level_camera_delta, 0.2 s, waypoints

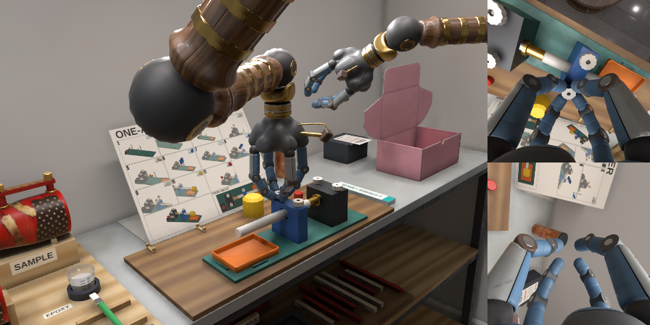R 193 224 1224, -66 57 48, 2 -63 78, 34, tips 0 -27 179, 26 0 178, 0 27 179, -26 0 178. L 62 391 938, -1 100 0, 34 0 -94, 19, tips 0 19 177, 19 0 176, -1 -19 177, -19 2 177. Base. Camera 515, -2 32 95, 100 5 0

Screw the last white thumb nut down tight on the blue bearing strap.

R500500500500500500499t500500500i500500500m500500500r500500500 L500499501500552499485t500491495i484500491m501517490r519498490 B500500500
